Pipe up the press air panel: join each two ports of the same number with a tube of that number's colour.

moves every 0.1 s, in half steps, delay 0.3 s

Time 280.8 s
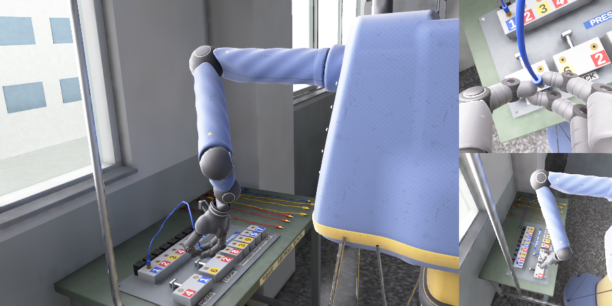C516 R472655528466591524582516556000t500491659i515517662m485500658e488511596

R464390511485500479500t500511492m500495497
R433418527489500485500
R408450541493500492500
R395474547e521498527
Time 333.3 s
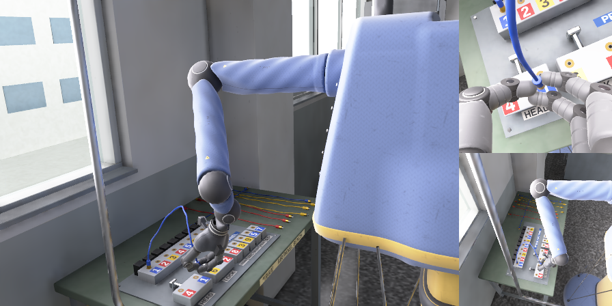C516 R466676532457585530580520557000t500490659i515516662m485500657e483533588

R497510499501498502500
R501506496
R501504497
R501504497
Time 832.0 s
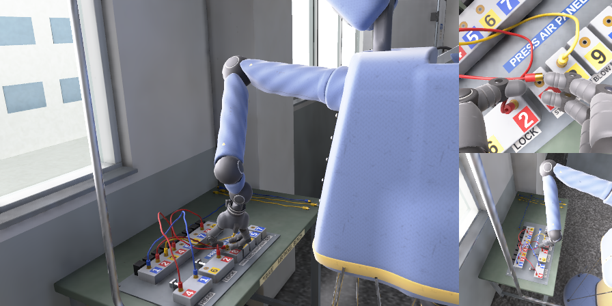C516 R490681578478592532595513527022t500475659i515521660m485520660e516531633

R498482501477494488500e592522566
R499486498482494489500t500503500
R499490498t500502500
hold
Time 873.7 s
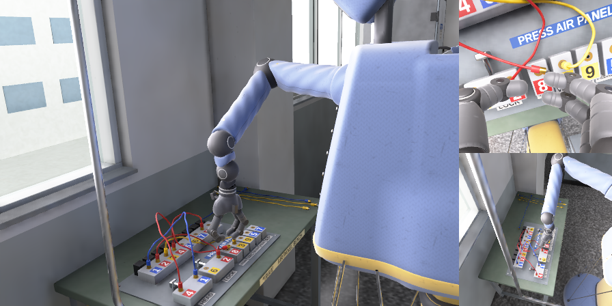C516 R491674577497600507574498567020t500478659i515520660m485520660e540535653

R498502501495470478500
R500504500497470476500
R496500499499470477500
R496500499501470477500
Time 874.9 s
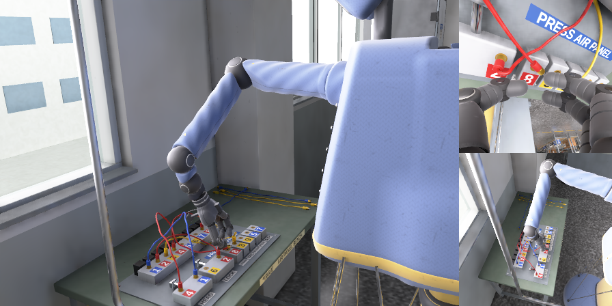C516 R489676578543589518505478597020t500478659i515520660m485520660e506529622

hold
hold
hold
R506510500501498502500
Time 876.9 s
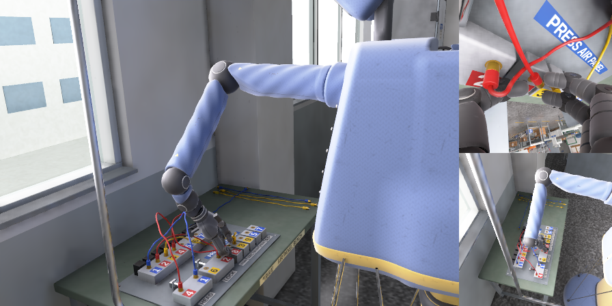C516 R491684579547583528488475596019t500479658i515520660m485520660e498534614

hold
Rt500505500i500495500
Rt500504500i500495500m500494499
Rm500494499
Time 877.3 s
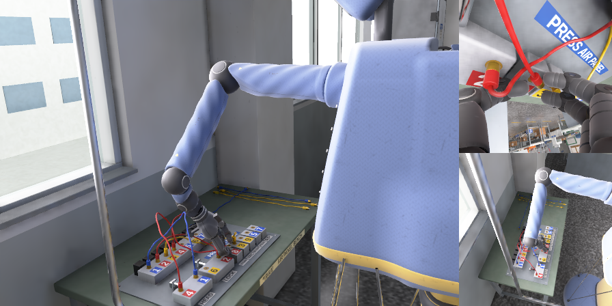C516 R491684580547584528488475596013t500482658i515517660m485517661e499534614

Rt500503500i500496501m500495500
Rt500503500i500496500m500495500
Rt500504500i500495500
Rt500503498i500497499m500498499
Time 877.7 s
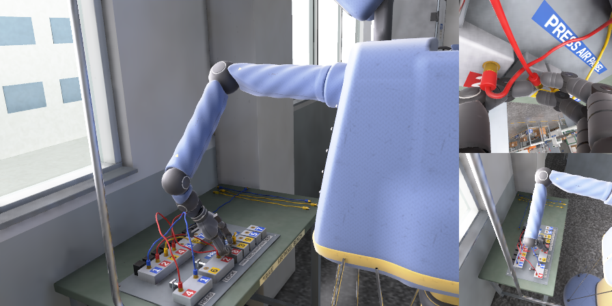C516 R491684580547583529488474596005t500485659i515515660m485510660e498534614

Rt500510492i500489494m500492494
Rt500517486i500483490m500486490
Rt500518486i500481489m500486490
Rt500519487i500479489m500489494
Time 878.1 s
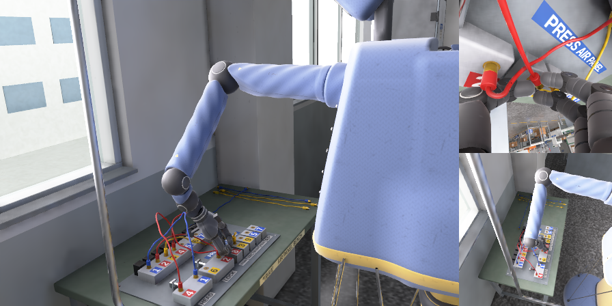C516 R491684580547583529488473596000t500488658i515516659m485506658e498534614

hold
Rt500518488i500479490
hold
hold
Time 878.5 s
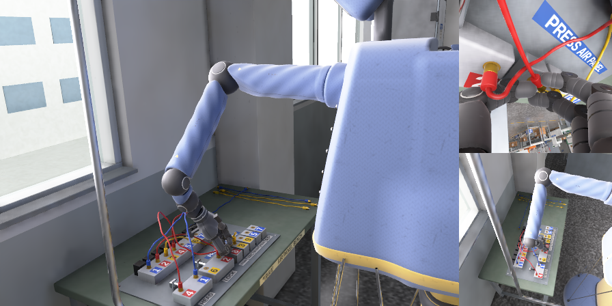C516 R491685580547583529488473596000t500490656i515516659m485500655e498534614

hold
R508484498497500503500t500515490i500481491m500493495
R515464500494502508500t500512492i500483493m500495497
R526444504493506513500t500510494i500485494m500497498
R536430510493510513500t500507495i500488495m500499499
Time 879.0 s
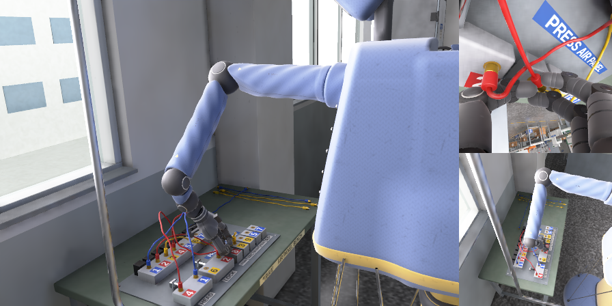C516 R492684580546584528488474596000t500491657i515515659m485500656e499533615

R546424519493514511500t500504497i500491496m500502500
R553426530493514511500t500503498m500502501
R560426544493512513500t500505497i500491496m500501500e614440584
R566428559493510513500t500506496i500490495m500499499e631440583
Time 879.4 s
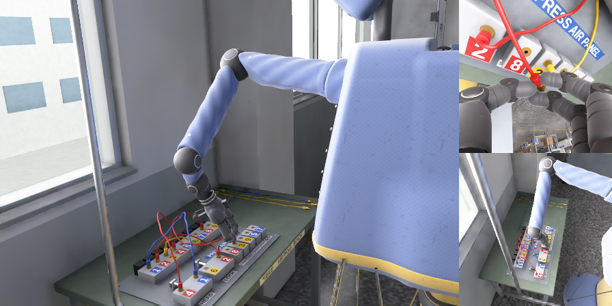C516 R499670583540589521497478598000t500489658i515515660m485501657e514521630

R568432563493510511500t500507496i500489495m500498499
R568434565495510510500t500506496i500490495
R566444570497508509500t500505497i500491496m500500501
R564458577497506509500t500504498i500492496m500501501e649482554
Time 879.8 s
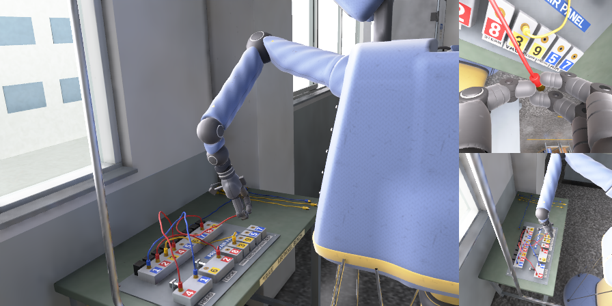C516 R513654595532594513507484598000t500489658i515515660m485502657e543508649

R563474587498502507500t500506497i500491495m500500499e649496548
R559488595497498505500t500505497i500492496m500501500e643512542
R554506599499496504500i500491496m500499500e628524534
R549520602501494504500m500500501e613532526
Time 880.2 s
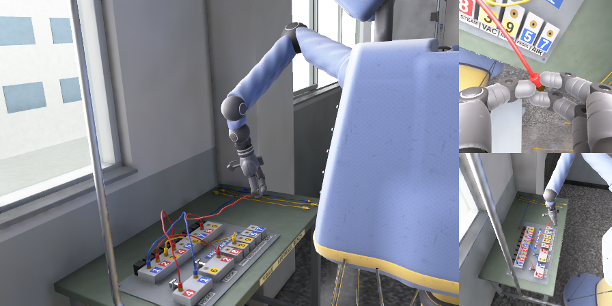C516 R527645614525597509512488598000t500489658i515515660m485502657e578503662

R547528603501492502500i500491495m500499500e602538519
R545528603503492501500t500507496i500490495m500499499e593538515
R545528603503490501500t500508495i500489494m500498498e587538511
R544530601501490502500e584540507
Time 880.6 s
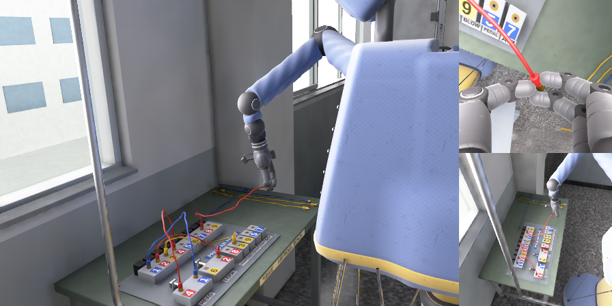C516 R539649637521597508509490599000t500489658i515514660m485502657e605509668

R540528596503492503500t500509495i500487494m500497499e586562507
R539524591503492503500e586580507
R532520570503494501500e564564503
R521512548503496501500
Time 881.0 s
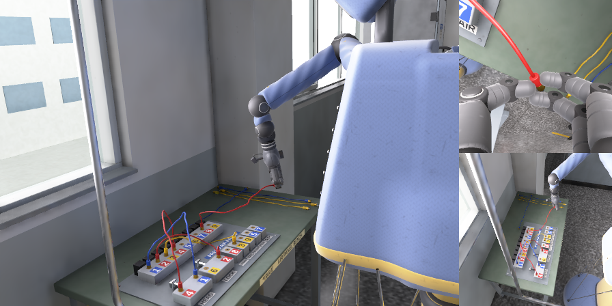C516 R548656660519598509502491600000t500489658i515515660m485501657e625519670

R509504522t500508495i500488493
Rt500505497i500490495m500501500
R499496498t500504498i500491495m500501501
Rt500503499i500492496m500502501
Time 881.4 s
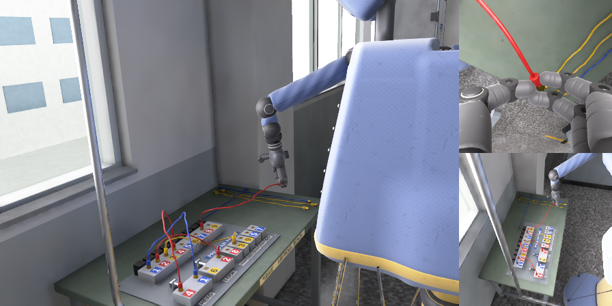C516 R553659672518598509499491600000t500489658i515514661m485501657e635528670

hold
R497500509502496499500e481476500
R495500516e472464498
Rt500504498e485480498
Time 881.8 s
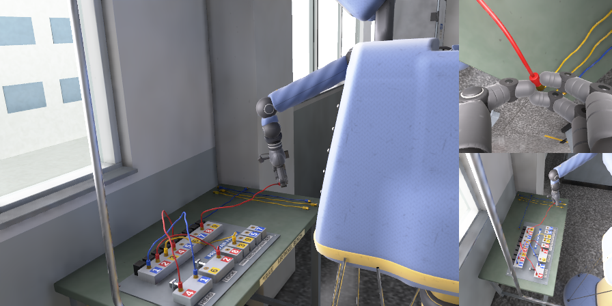C516 R553659672518598510499490600000t500489659i515514661m485503658e635528670

hold
hold
hold
hold
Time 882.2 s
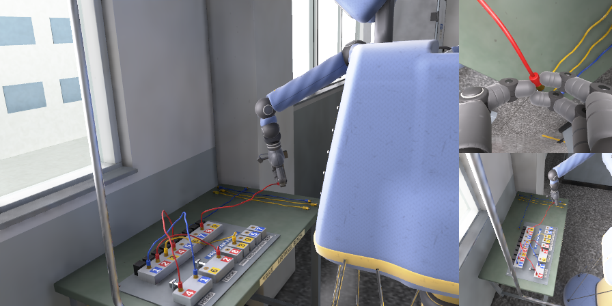C516 R552660674518598511497489599000t500489659i515514661m485503658e632523670

hold
hold
R499494496
hold
hold
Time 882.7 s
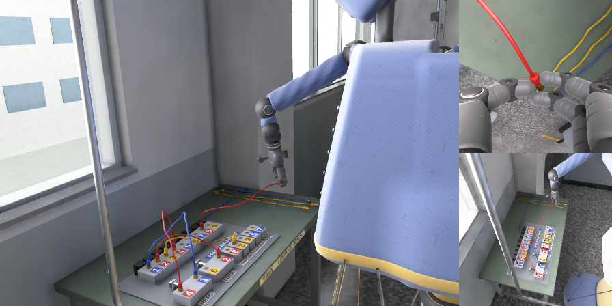C516 R552660674518598511497489599000t500489659i515514661m485503658e632523670

hold
R500498500
hold
hold
R501496497
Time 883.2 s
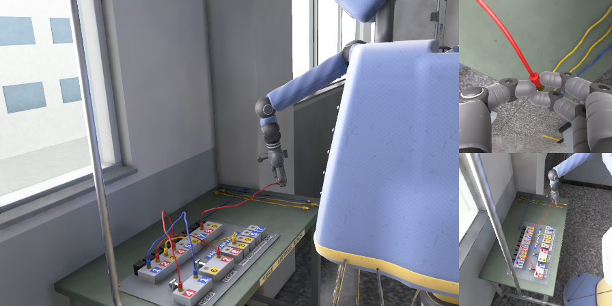C516 R552659674518598511497489599000t500489659i515514661m485503658e631523670

hold
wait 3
R483484493499504503500e494508502
R462470487497510505500e493516504
R437454480496518508500e487520504
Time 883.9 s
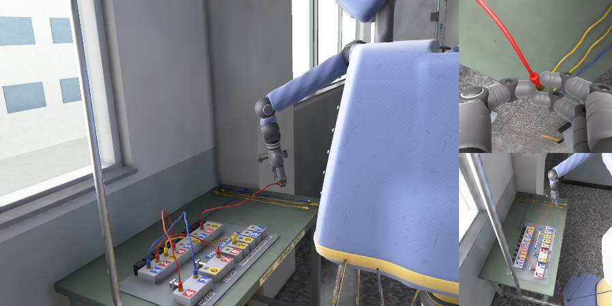C516 R552660675518598511497489599000t500489659i515514661m485503658e631523670

R419440475495524512500e476504503
R408430472494528514500i500491495
R398424469495530516500t500503498
R398428467495530516500t500504498m500499500
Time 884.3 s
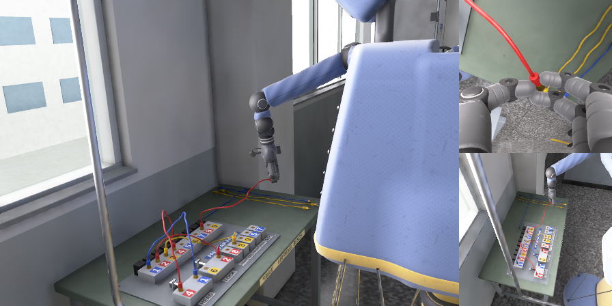C516 R539651671513599506510493599000t500489659i515514661m485503658e628525670

R396426467497530516500t500503498m500500501
R395434466497530516500t500504498m500499500e448472495
R391444460497528516500t500505497i500490494m500499499e444472494
R387454453498528515500t500505498i500491494e436480495
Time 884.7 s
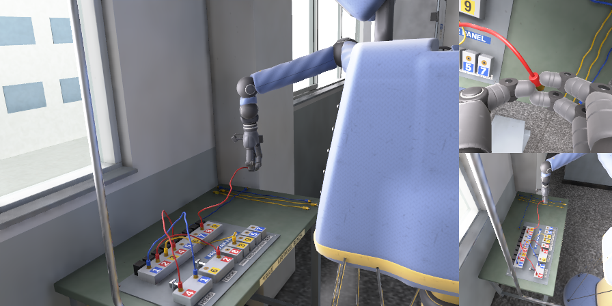C516 R515635664502600501534498594000t500488659i515514661m485503658e618519670

R386468450498526515500t500505497i500490494e429488495
R384480444498522515500t500506497i500489494m500498499e420492491
R387492441500520513500t500508496i500488493e415498489
R385500439500520513500m500497498e408504487
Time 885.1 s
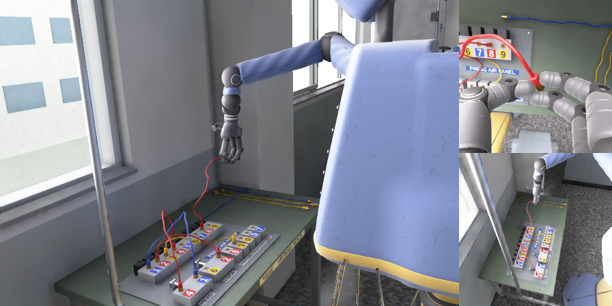C516 R489625654491600500553505585000t500488659i515514661m485502658e602512669

R387506439500520513500t500509495i500487492m500497498e407508485
R387508439500520513500i500486492e404510480
R389510438499520511500m500497498e404512475
R387508441502518512500
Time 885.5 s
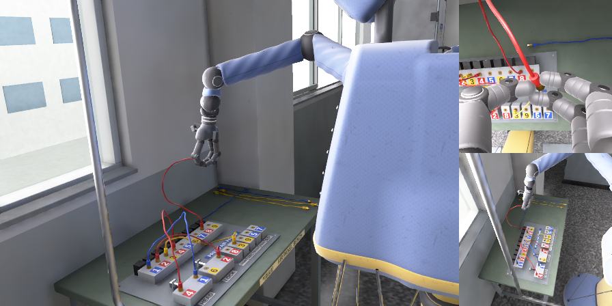C516 R463625641483598501565510575000t500489659i515514661m485501657e581511665

R387510441502518512500
R391520438502518512500
R400536441504518511500
R419560448503516510500e415542463
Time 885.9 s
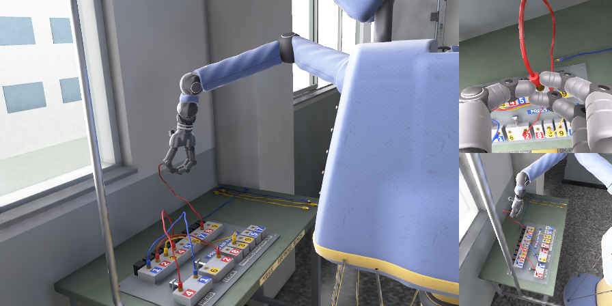C516 R437628628476597504575516565000t500489659i515514661m485501657e558513658

R442586455502512506500e427552468
R467602466
R483610474503504503500
R497610476
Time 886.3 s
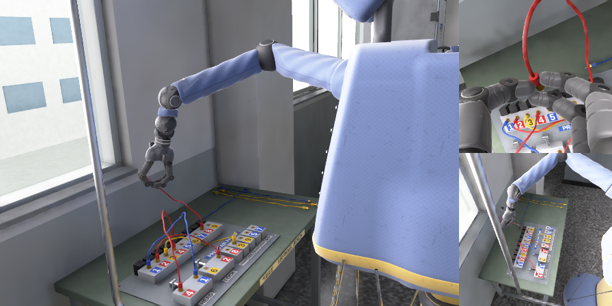C516 R418641616472596508581519555000t500489659i515514661m485501657e538521649

R509606474501502502500
R528590470501502502500e494556500
R545572469
R546548473
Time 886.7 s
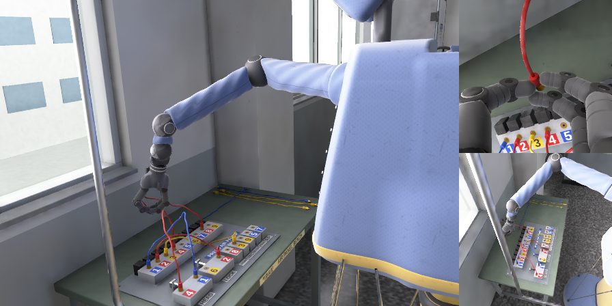C516 R416665610471595509582520553000t500489659i515514661m485501657e530536646

R539534477t500508496i500487492m500498499
R517510488t500506497i500488493m500499500
R507502496t500503499i500491495m500501501
hold
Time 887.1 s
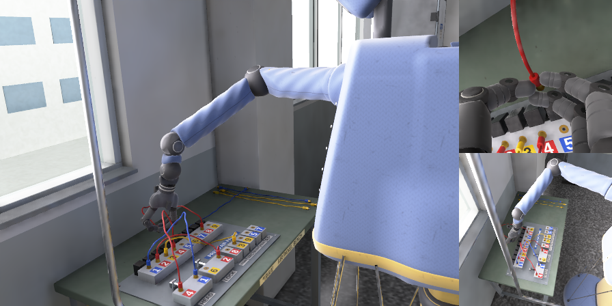C516 R424677604470595510582520553000t500489659i515514661m485501657e531542647

R501498497
hold
hold
R502496499
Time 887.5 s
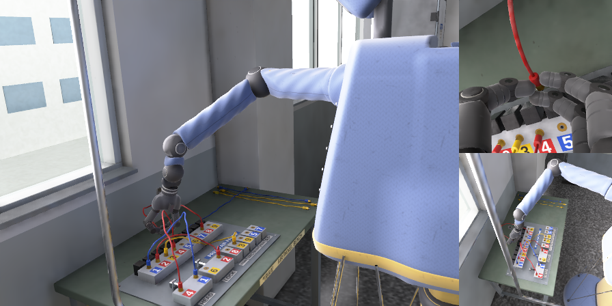C516 R425678604470595510582520553000t500488659i515514661m485502658e532543647

hold
hold
R501498497
hold
hold
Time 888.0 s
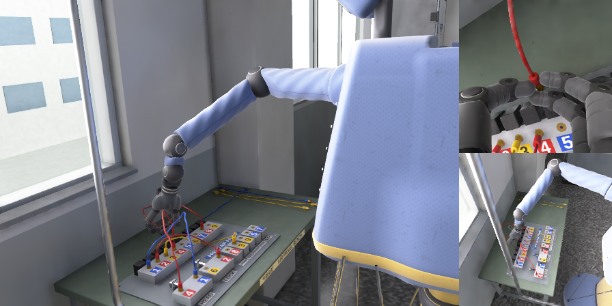C516 R425678604470595510582520553000t500488659i515514661m485502658e532543648

R515510489
R530524482
R525520486503500501500
R514508490
R508502493500500500500
R506498494
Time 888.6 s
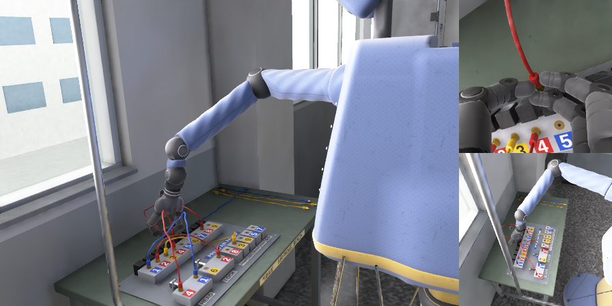C516 R429682602470595510582520553000t500488659i515514661m485502658e533545648

R508496493t500504498i500490494
R508498493i500491495
R510498493t500505498i500490494
R512498490t500506497m500499499
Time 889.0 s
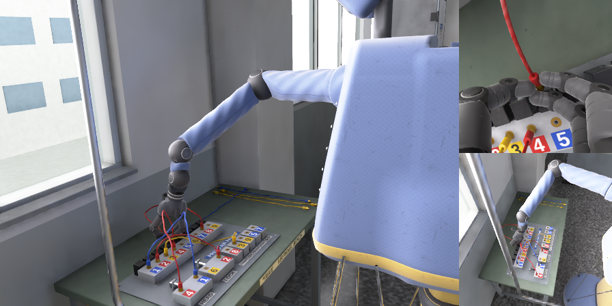C516 R431683601470595510582520553000t500488659i515514661m485502658e534546649

R512494490t500508496i500489493m500498499
R510492493t500510494i500488493m500497498
R508494493t500511493i500487492m500497498
R509494495m500497498
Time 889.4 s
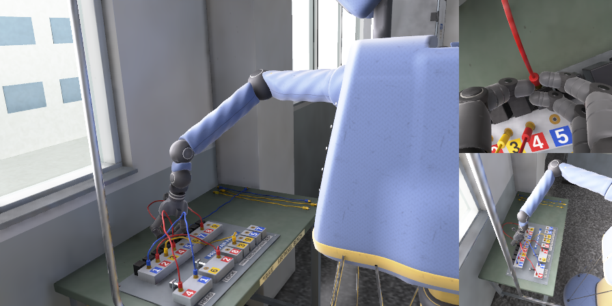C516 R432683600470595510582520553000t500487660i515514661m485502658e534546649

R507496496t500512492
R505496496
hold
hold
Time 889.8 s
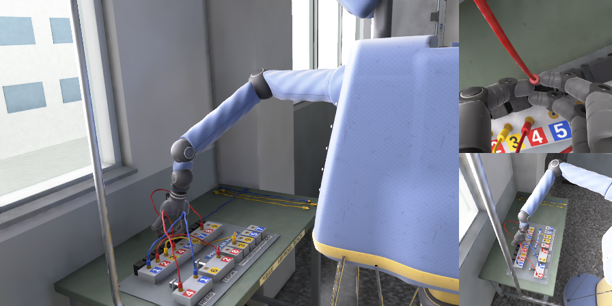C516 R433682599470595510582520553000t500487661i515514661m485500657e535545650

hold
hold
hold
hold
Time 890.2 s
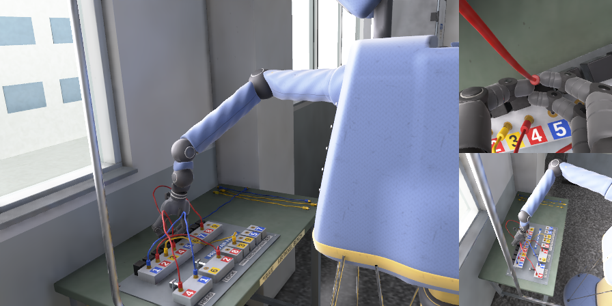C516 R434682599470595510582520553000t500487661i515514661m485500657e535545650

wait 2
Rt500514490i500485491m500496497
Rt500521484i500479487m500491493
R503498497t500524482i500477486m500489492
R505498496i500476485m500489492
Rt500524481m500489492
R505498496t500525481
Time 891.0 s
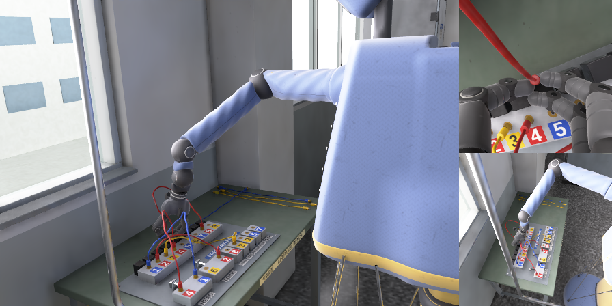C516 R434682599470595510582521553000t500487661i515515661m485499656e535545650

hold
hold
hold
hold
